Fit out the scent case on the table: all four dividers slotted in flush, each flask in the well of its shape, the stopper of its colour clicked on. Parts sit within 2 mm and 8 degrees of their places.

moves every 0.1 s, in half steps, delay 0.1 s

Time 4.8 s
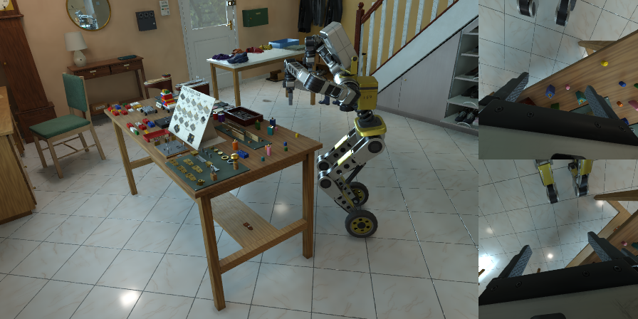C527 R597648807500600500484500401110e621606874 L559668751500600500484500401110e579624683

hold
B504500495
B514500484
B528499468
L497502503 B541498453
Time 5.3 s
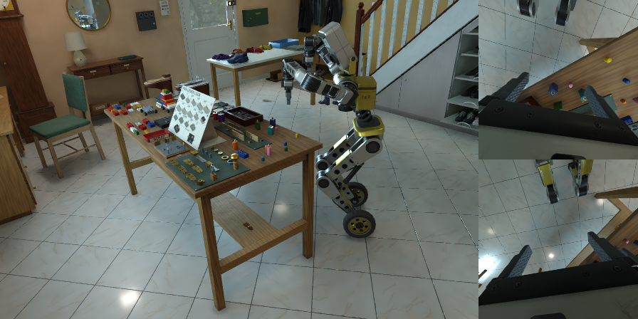C527 R595648809500600500481500402110e620606875 L555668755500600500481500402110e575624685

B551497442
R500500503 B557497435
L498500501 B560497431
B560496431
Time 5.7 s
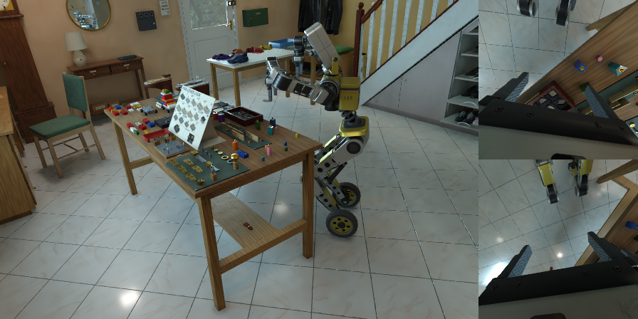C527 R580648826500600500464500407110e618606884 L531668779500600500464500407110e542624704

B556496435
L501500502 B548497444
R502500499 B537498456
B525499471
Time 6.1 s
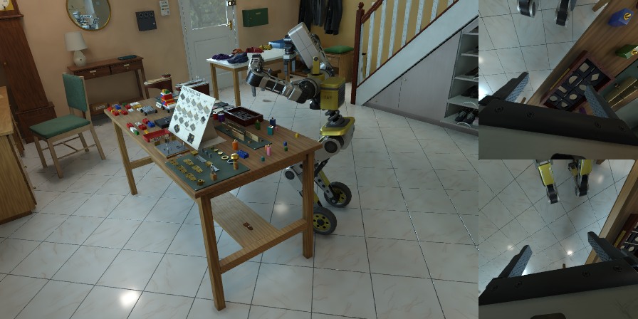C527 R569648845500600500447500415110e617606896 L512668809500600500447500415110e507624735

B512500487
R500500497 L501498494 B502500501
L501498494 B500500513
B502500522
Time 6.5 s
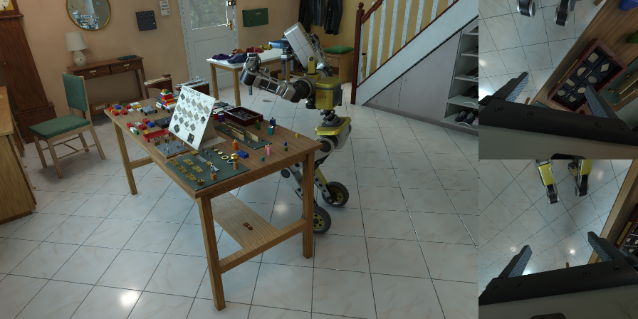C527 R567648849500600500444500417110e616606900 L509668814500600500444500417110e499624744

R497500500 B505501532
B507501541
B508500549
B508500556
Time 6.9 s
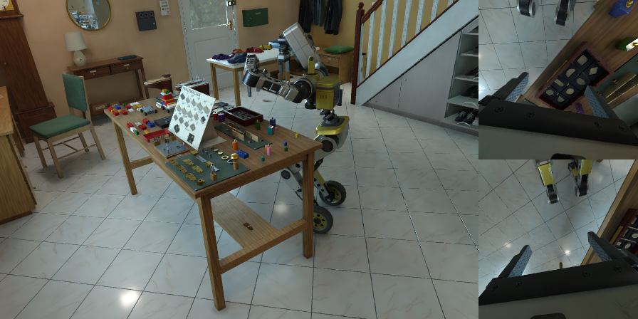C527 R559648845500600500454500411110e605606901 L505668804500600500454500411110e503624734

L502500499 B509500563
L500500497 B510501569
B511501574
B511501578
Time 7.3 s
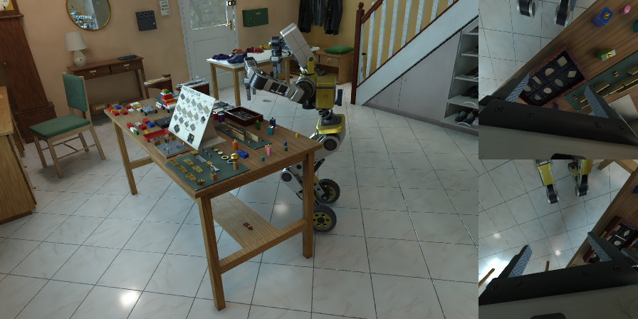C527 R546648836500600500472500404110e581606900 L501668786500600500472500404110e512624718

B511501580
B512501580
R499500498 B512501580
B511500579
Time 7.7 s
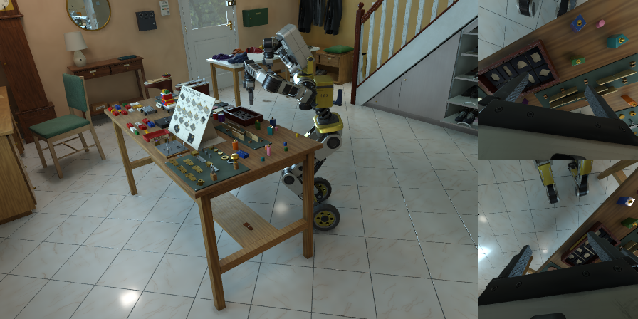C527 R532648822500600500496500400110e552606893 L501668762500600500496500400110e528624699

B510500576
B510501572
B510501567
R500500500 B509501561
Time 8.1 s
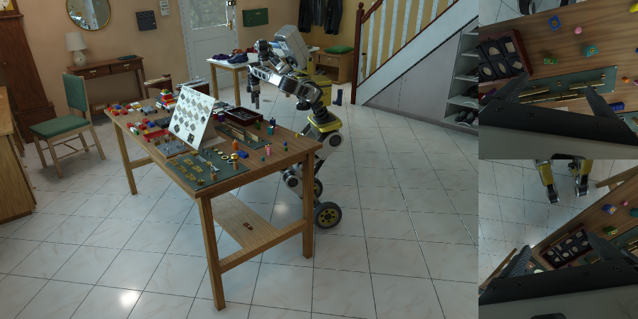C527 R523648807500600500519500402110e525606879 L507668742500600500518500402110e547624686

B508500553
B507500545
B505500537
B504500528
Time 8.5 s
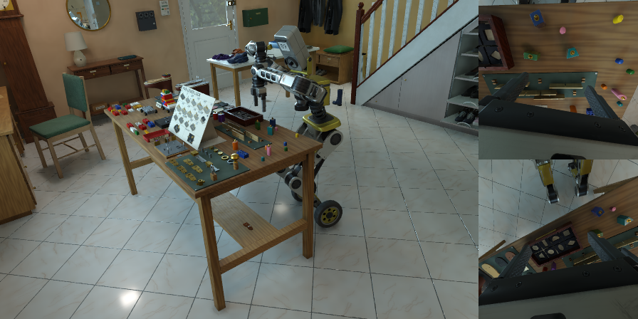C527 R519648795500600500533500406110e509606866 L512668728500600500533500406110e562624679

R501500502 B502500518
R500500503 L498500501 B501500508
L498500501
hold
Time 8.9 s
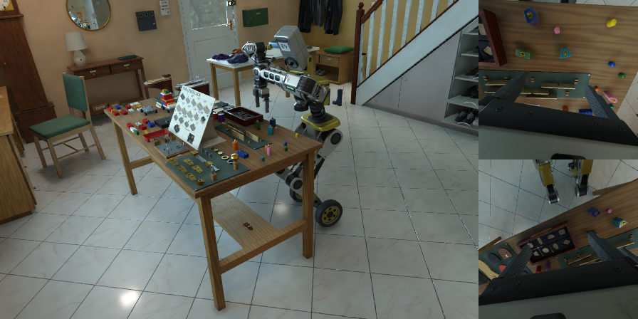C527 R518648792500600500538500407110e504606861 L515668724500600500538500407110e568624677

hold
hold
R500500500500500500460 L521500504
R500500500500500500460 L543500509
R500500500500500500460 L566500511
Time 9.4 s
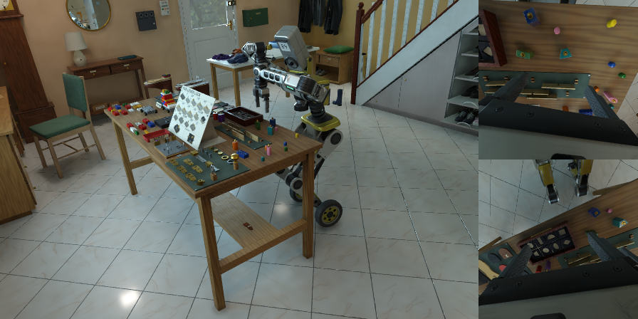C527 R518648792500600500538500407108e504606861 L516668725500600500538500407110e569624676

R500500500500500500460 L578500514
R500500500500500500460 L568500512
R499502498500502500481 L547500508e528496493
R486512486500512500500 L524500504
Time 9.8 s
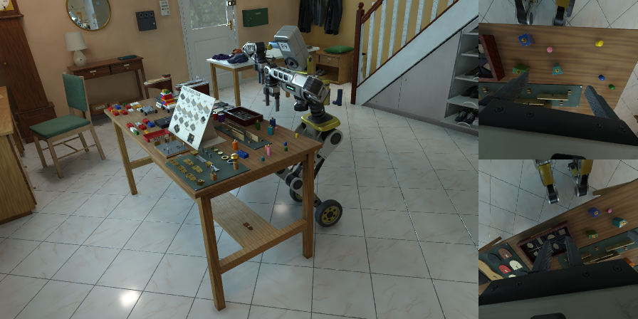C527 R518648792500600500538500407028e504606861 L529668727500600500538500407110e577625673

R471524470500524500500 L507500502
R451538452500536500500
R440548438500546500500e486500450
R436554433500552500500
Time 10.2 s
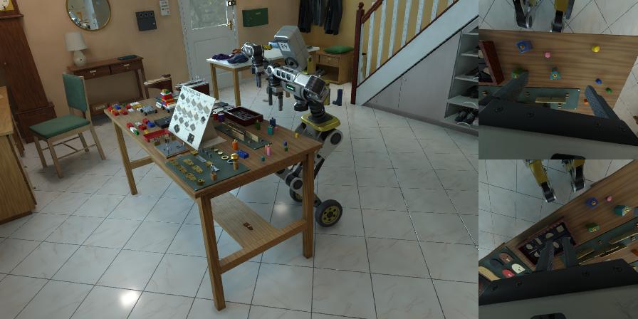C527 R512653786500600500522500402019e501607857 L534668728500600500538500407110e579624673

R433554433498554501500
R432554431498554501500
R432554431500554500500e488512430
R433554433500554500500
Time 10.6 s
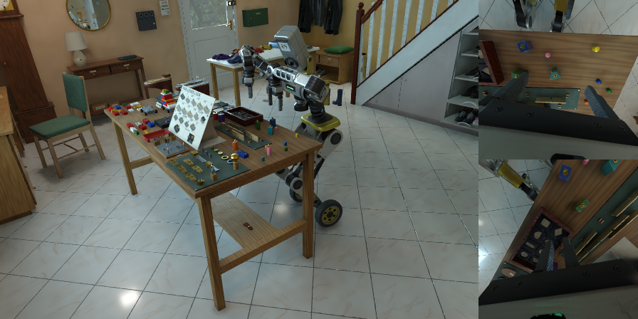C527 R498664771500600500482500402019e498609843 L534668728500600500538500407110e579624673

R433554433500554503500
R433554433500554503500
R434554430498554501500
R435552432498552501500
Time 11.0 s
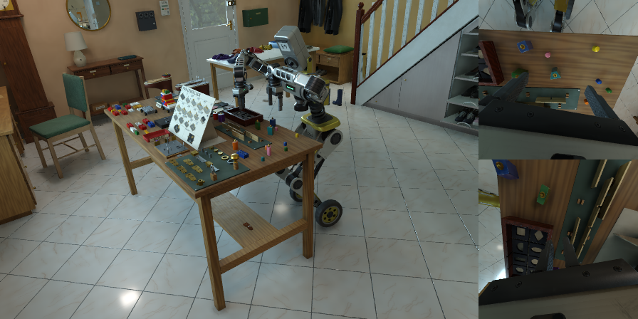C527 R485675759500600501449501414019e495614827 L534668728500600500538500407110e579624673

R437550435498550501500
R449540449498540501500
R466528464498528501500
R483514483498514501500
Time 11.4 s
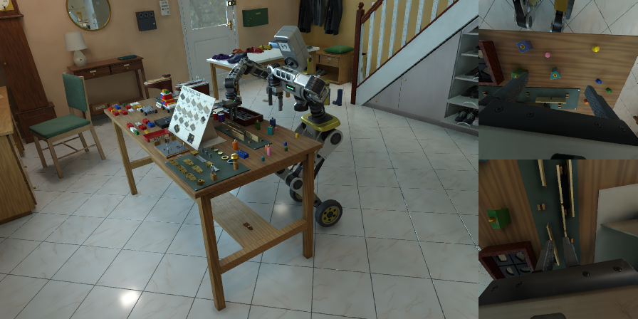C527 R471687743500600501419501441019e495624811 L534668728500600500538500407110e579624673

R495504494
hold
R500498500500500500500
hold
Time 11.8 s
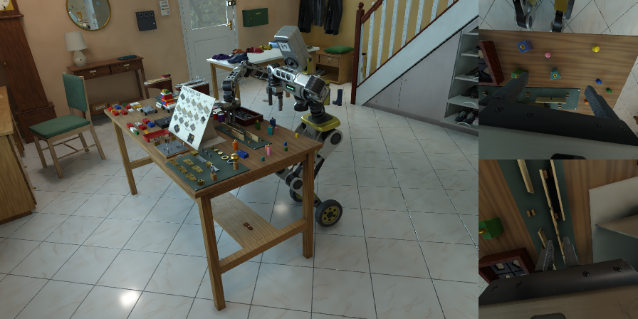C527 R469688741500600500416500446019e495626808 L534668728500600500538500407110e579624673

hold
hold
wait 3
R500518500
R500538500e496508498
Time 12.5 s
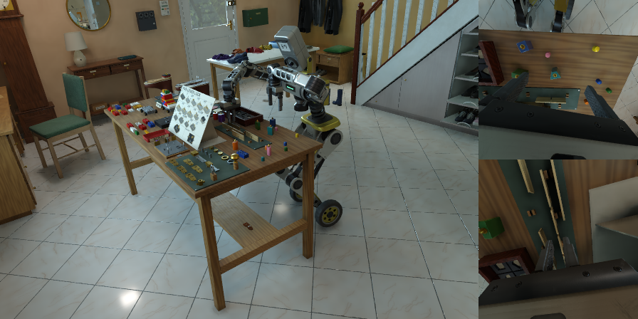C527 R469688741500600500416500446019e495626808 L534668728500600500538500407110e579624673

R500552500
R501554502500498500500
R501546502
R498530501
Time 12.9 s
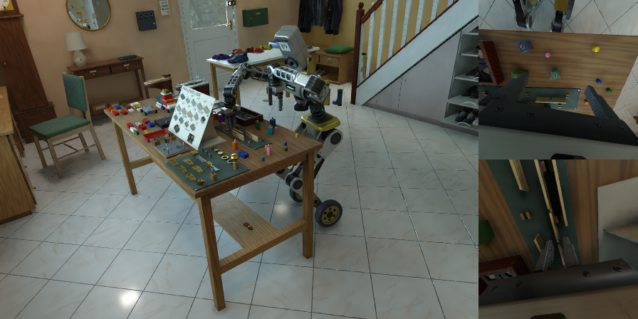C527 R469699741500600500416500445019e494630808 L534668728500600500538500407110e579624673

R500514500
hold
hold
R500500500500500500481
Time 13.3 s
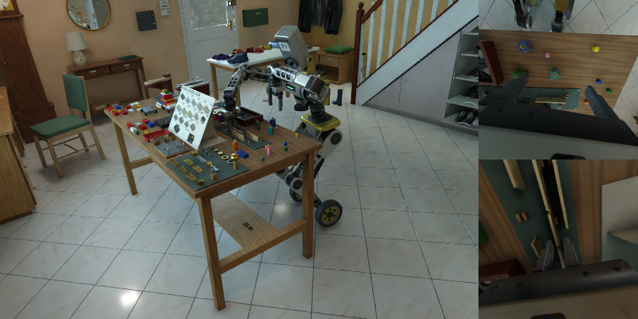C527 R469702741500600500416500445019e493631807 L534668728500600500538500407110e579624673

hold
hold
hold
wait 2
R500476500
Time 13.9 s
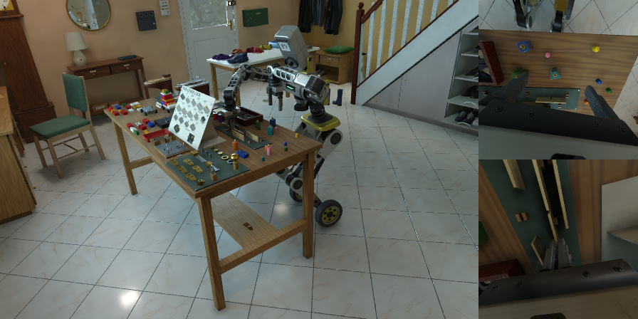C527 R469702741500600500416500445003e493631807 L534668728500600500538500407110e579624673

R503452503
R508438527
R516444559
R522464585e497444589
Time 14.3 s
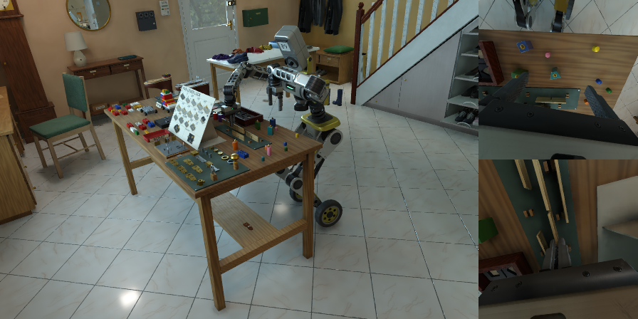C527 R470694744500600500416500445003e493627811 L534668728500600500538500407110e579624673

R528488598
R530498604
R530500607
R530500607
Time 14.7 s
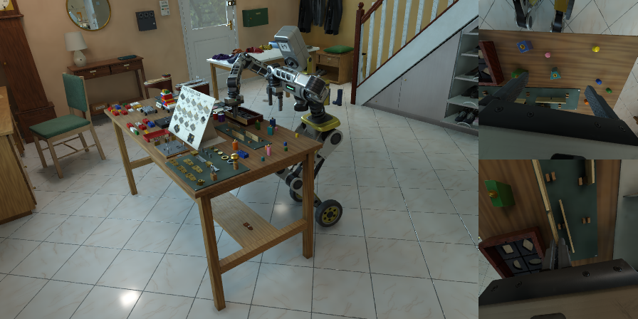C527 R474689761500600500416500445003e493616832 L534668728500600500538500407110e579624673

R528500606
R530500604
R527500601e517512601
R521500581e514520584
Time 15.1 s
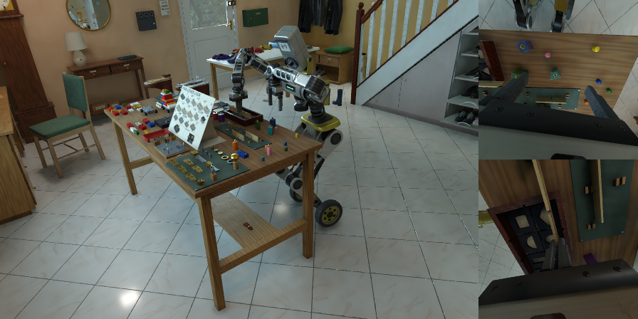C527 R481689787500600499416500445003e495614855 L534668728500600500538500407110e579624673

R514502556 L500500500
R507502528
hold
hold
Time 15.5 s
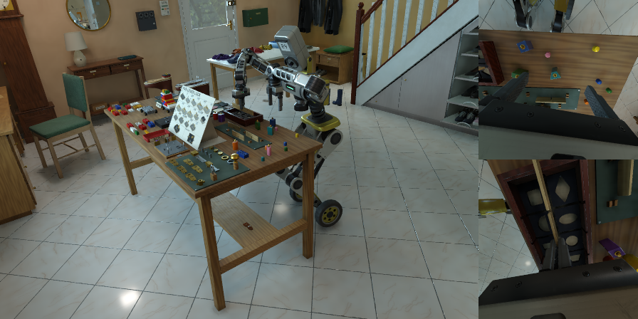C527 R485689799500600500416500445003e498617868 L534668728500600500538500407110e579624673

hold
hold
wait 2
R497510500
R494520499
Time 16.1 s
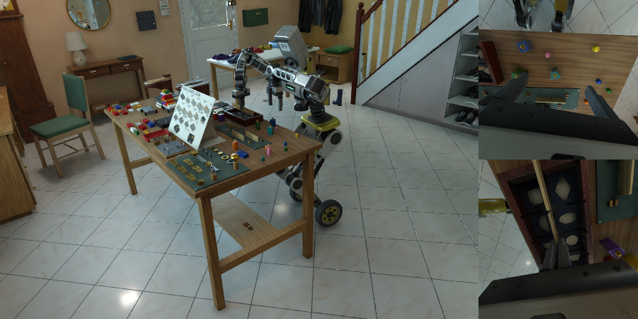C527 R485689799500600500416500445003e498617868 L534668728500600500538500407110e579624673

R494518499
R497510500e494512502
R501504502e495514507
R503502503e495514507
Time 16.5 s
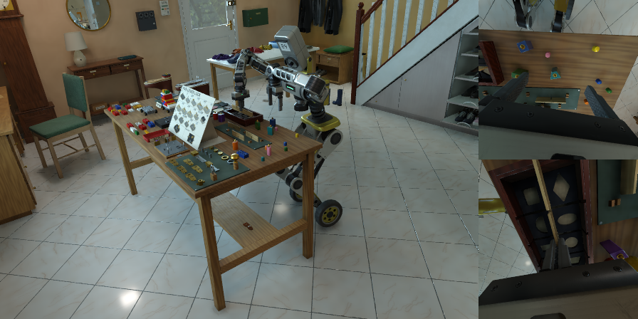C527 R484692799500600500416500445003e497619868 L534668728500600500538500407110e579624673

R505504503
R507504505
R507504505
R505502503
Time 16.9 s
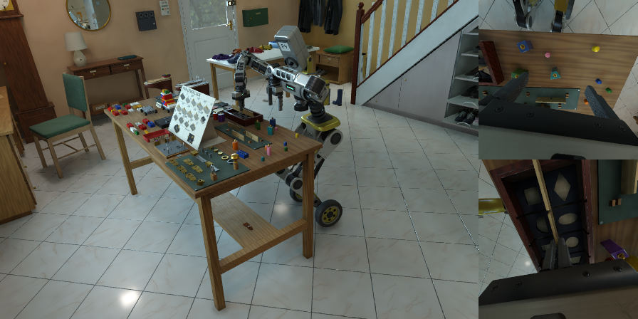C527 R485692800500600500416500445003e496621869 L534668728500600500538500407110e579624673

R505502503
hold
R501504502
R500506500
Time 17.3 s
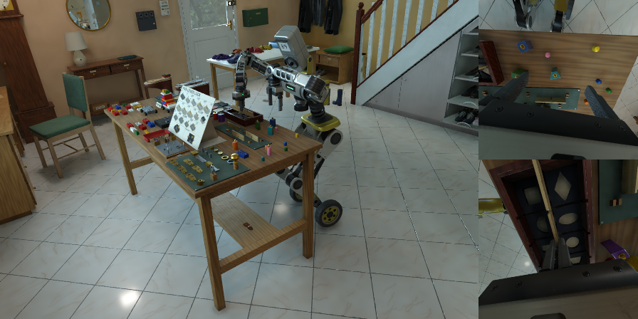C527 R485693800499600499416499445003e496621869 L534668728500600500538500407110e579624673

R499504498
R499502498
hold
R500500500
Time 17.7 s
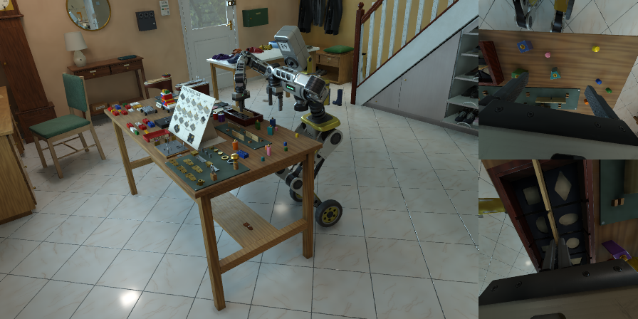C527 R484694800500600500416500445003e496621869 L534668728500600500538500407110e579624673

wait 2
R500516500
R500530500
R500534500
R500530500
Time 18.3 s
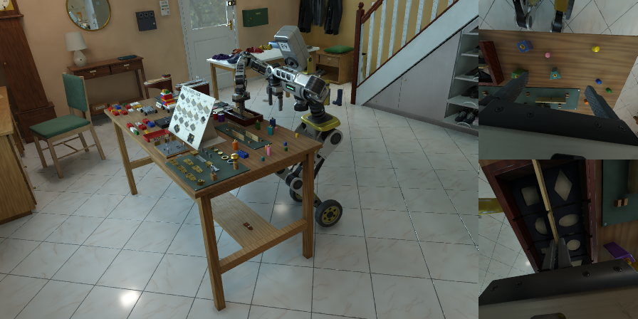C527 R485696799500600500416500445003e495623868 L534668728500600500538500407110e579624673

R500520500
R500508500
hold
hold
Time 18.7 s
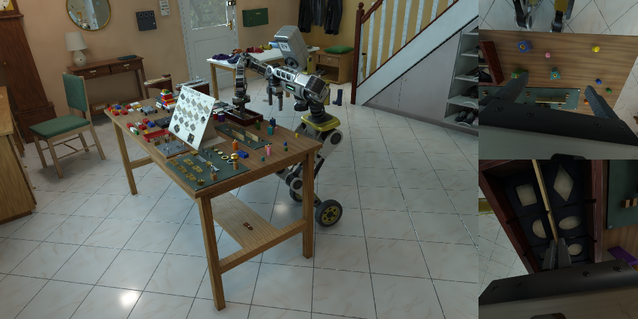C527 R484701799500600500416500445003e494624868 L534668728500600500538500407110e579624673

R500504500500500500517
hold
hold
hold
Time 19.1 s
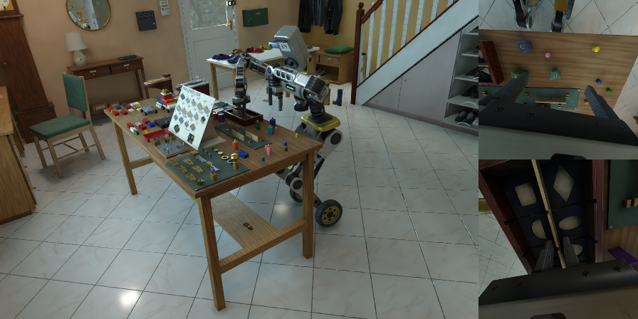C527 R484701800500600500416500445020e494624868 L534668728500600500538500407110e579624673

hold
hold
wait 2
R500478500
R499456496
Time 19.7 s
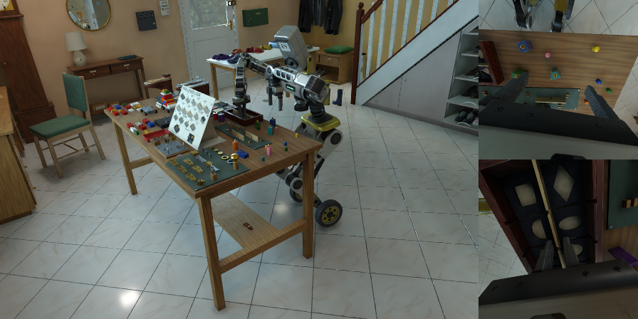C527 R484701800500600500416500445020e494624868 L534668728500600500538500407110e579624673

R490444478
R480448452500498500500e498472456
R470466427
R463484412500496500500
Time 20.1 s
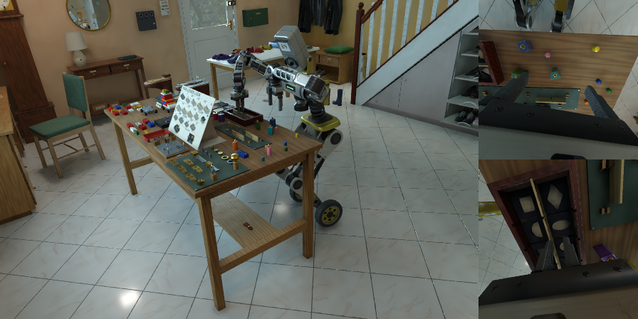C527 R481690792500600500417500445020e494620864 L534668728500600500538500407110e579624673

R459496407500496500500
R459498407
R461498410498496501500
R464498414
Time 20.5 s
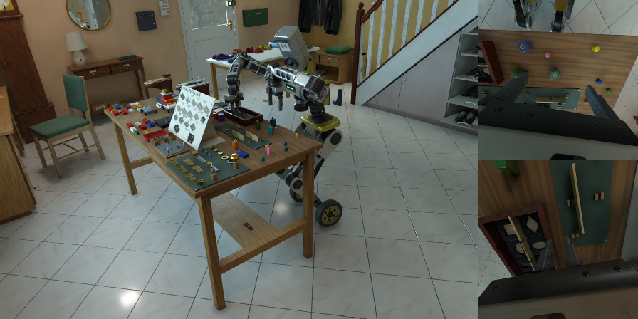C527 R473688772500600500418500443020e490620844 L534668728500600500538500407110e579624673

R470498431500498500500
R479498455500498500500
R490500478
hold
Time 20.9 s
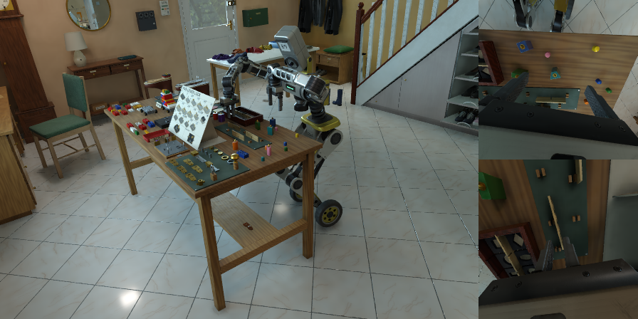C527 R467688759501600500419501441020e489624828 L534668728500600500538500407110e579624673

hold
hold
hold
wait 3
R498518501e499502498
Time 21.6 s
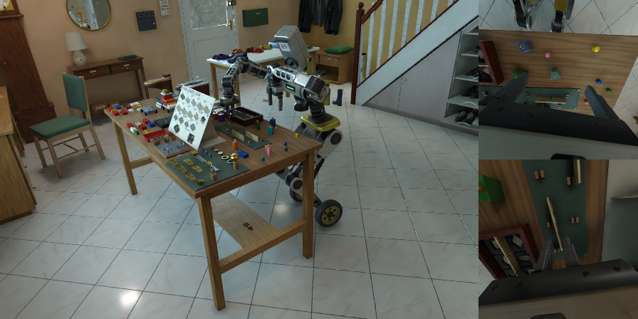C527 R467688759500600500419500441020e489624827 L534668728500600500538500407110e579624673

R498536501e496508498
R501552502500498500500
R503556500
R501546502500498500500
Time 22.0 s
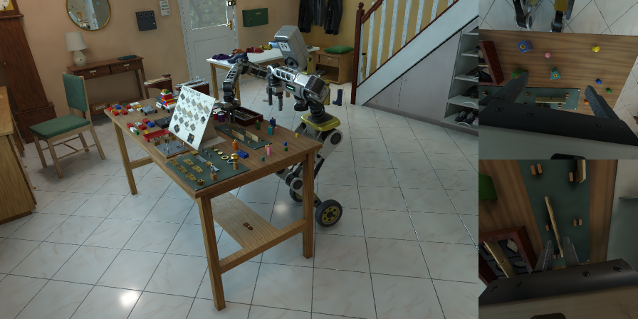C527 R468696759500600500420500441020e488626827 L534668728500600500538500407110e579624673

R500530500
R500514500
hold
hold
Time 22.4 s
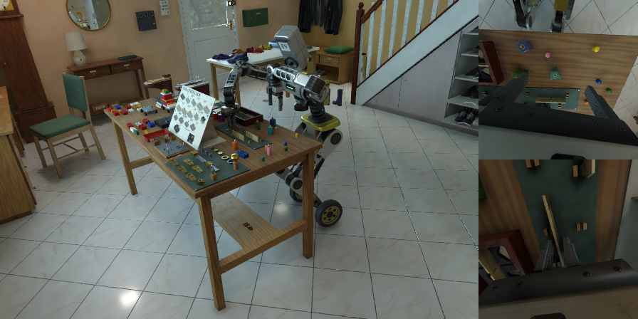C527 R468702759500600500420500440020e487629826 L534668728500600500538500407110e579624673

R500498500500500500480
hold
hold
hold
hold
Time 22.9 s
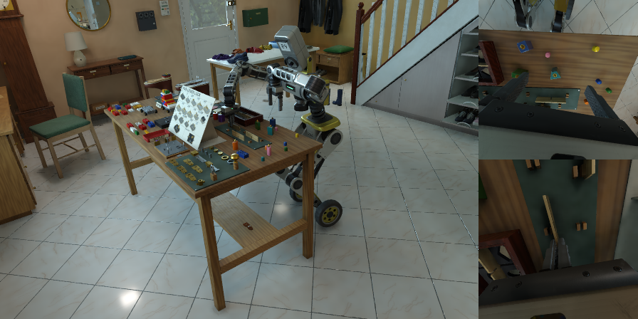C527 R468702759500600500420500440003e487629827 L534668728500600500538500407110e579624673

hold
R500480500
R501458502500496500500
R509442511500482500500
R518442522500464500500
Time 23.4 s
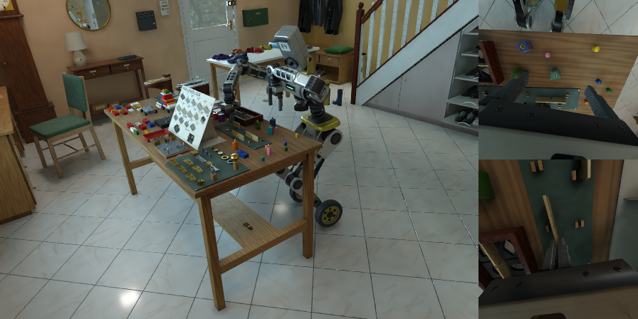C527 R468696760500600500422500438003e488627827 L534668728500600500538500407110e579624673

R527460530500448500500
R532484536500438500500e503486542
R533498538500434500500
R533500538500434500500
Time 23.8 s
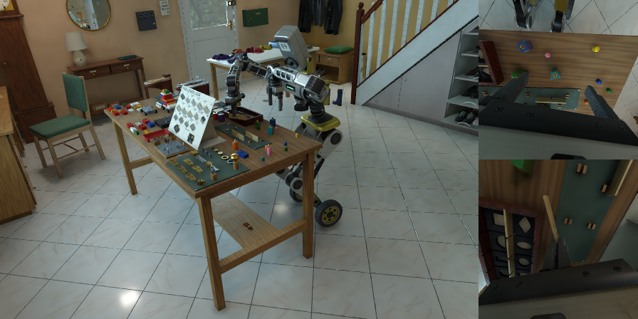C527 R473689765500600500447500415003e489623835 L534668728500600500538500407110e579624673

R533500538503434500500
R534500536503434500500
R534500536502434499500
R533500538500434500500e503504539
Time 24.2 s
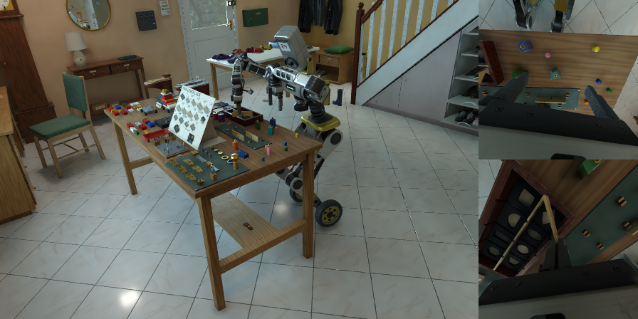C527 R481689775499600500501500400003e488624845 L534668728500600500538500407110e579624673

R532500536500436500500e504502537
R529498533502440499500e504506533
R524498527502452499500e503506526
R517500517500468500500
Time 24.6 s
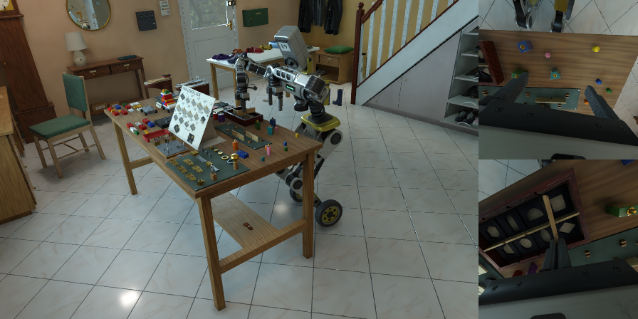C527 R488688782499600500546500411003e489625853 L534668728500600500538500407110e579624673

R509500508500484500500
hold
hold
hold
hold
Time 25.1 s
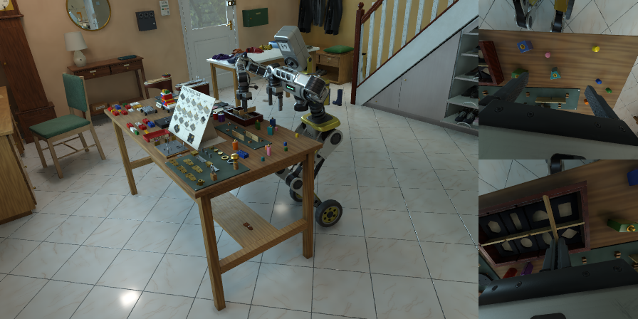C527 R489688784499600500555500416003e489626856 L534668728500600500538500407110e579624673

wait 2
R500510500
R500520500
R500520500
R500512500
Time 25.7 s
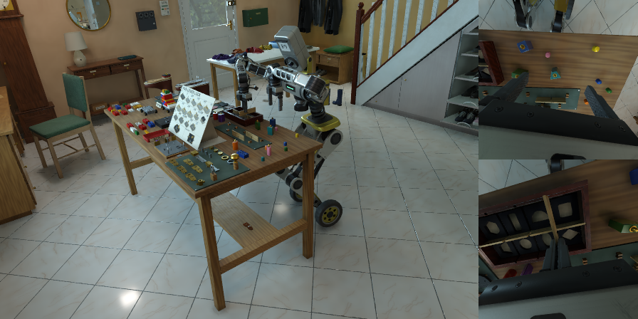C527 R489691784499600500555501416003e489627855 L534668728500600500538500407110e579624673

R498504501
R498502504
R497502505500500500500
R495504507
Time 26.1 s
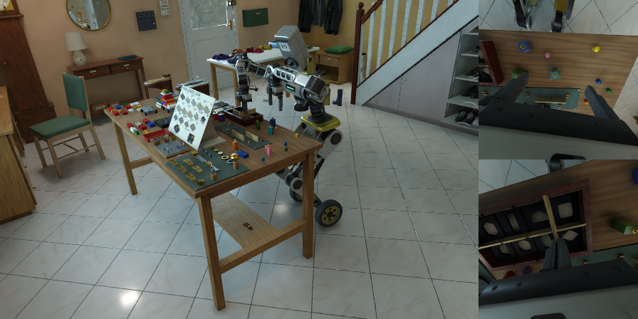C527 R489692784500600500555500416003e488627856 L534668728500600500538500407110e579624673

R495504507
R497502505
R497502505
hold
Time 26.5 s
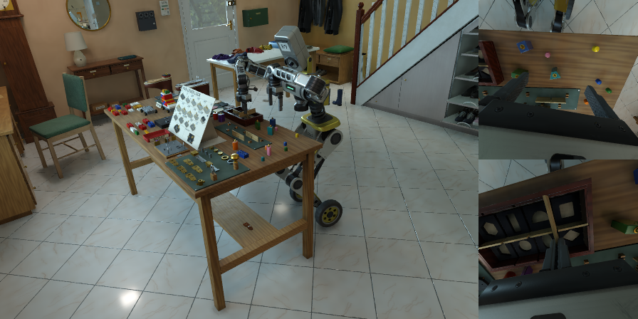C527 R489692785500600499555499416003e488628857 L534668728500600500538500407110e579624673

R498504501
R500506500
hold
R500502500
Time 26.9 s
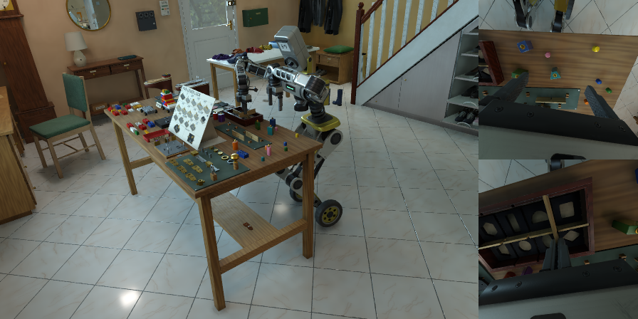C527 R489693784500600500555500416003e488628856 L534668728500600500538500407110e579624673

R500502500
hold
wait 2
R500516500
R500530500
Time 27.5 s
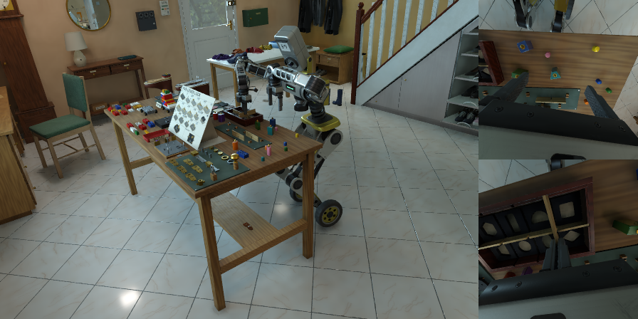C527 R489693784500600500555500416003e488628856 L534668728500600500538500407110e579624673

R500536500
R500530500
R500518500
R500508500
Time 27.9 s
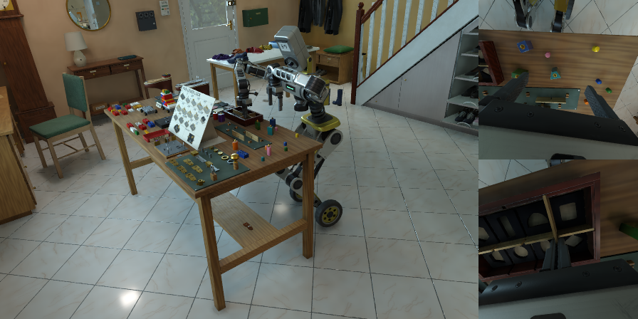C527 R489700784500600500555500416003e487631855 L534668728500600500538500407110e579624673

hold
hold
R500504500500500500517
hold
hold
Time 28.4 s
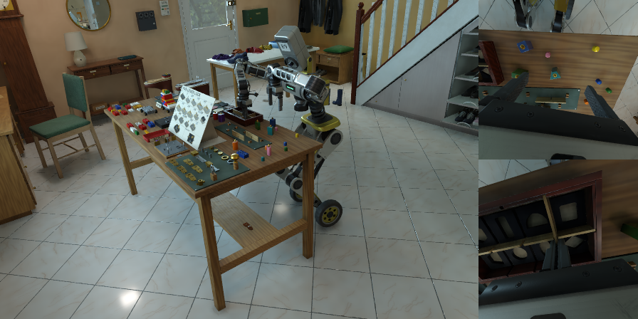C527 R489700784500600500555500416003e487631855 L534668728500600500538500407110e579624673

hold
hold
hold
R500476500e506484501 L515500506
R501452494500504500500e509474498 L531500513
